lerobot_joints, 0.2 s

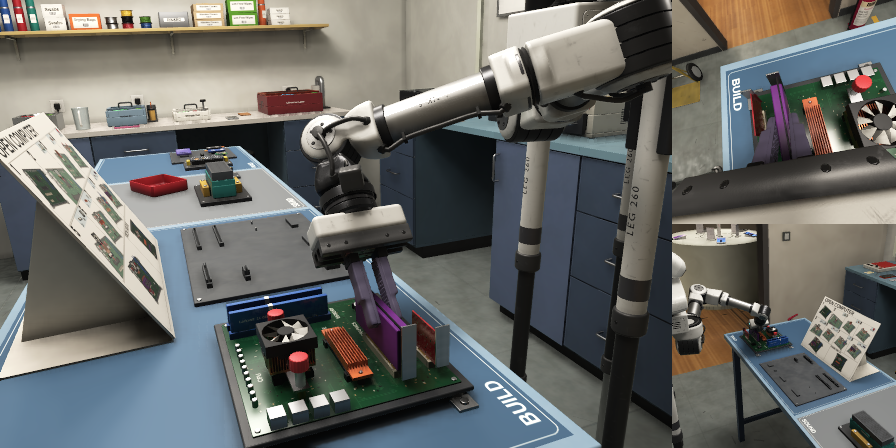R joints -79 108 103 109 110 96 -125, 647 356 66, -7 65 -76, 100 10 -2, 15. Torso joints 640. Base. Camera 805 848 335, -21 -93 -30, -97 23 -5
{"j1.pos": -78.9, "j2.pos": 108.2, "j3.pos": 103.4, "j4.pos": 109.1, "j5.pos": 109.9, "j6.pos": 95.7, "j7.pos": -124.8, "grip.pos": 13, "t1.pos": 640.4, "forward.pos": 0.0, "left.pos": 0.0, "turn_left.pos": 0.0}

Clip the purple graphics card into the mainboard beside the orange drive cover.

{"j1.pos": -78.5, "j2.pos": 106.5, "j3.pos": 105.0, "j4.pos": 108.1, "j5.pos": 110.6, "j6.pos": 94.4, "j7.pos": -124.6, "grip.pos": 0, "t1.pos": 639.3, "forward.pos": 0.1, "left.pos": 0.1, "turn_left.pos": 0.0}
